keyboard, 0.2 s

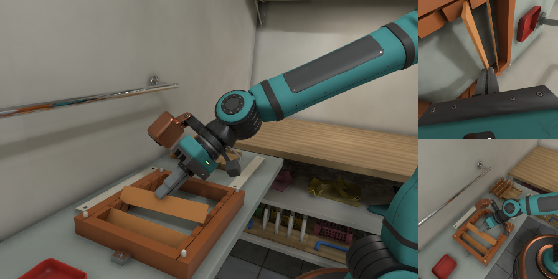R -78 280 509, -66 70 -28, -34 -61 -71, 3. Camera 345, 2 30 95, 100 -6 0

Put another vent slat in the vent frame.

> a1 f6 s6 i1 e2 j1 x3
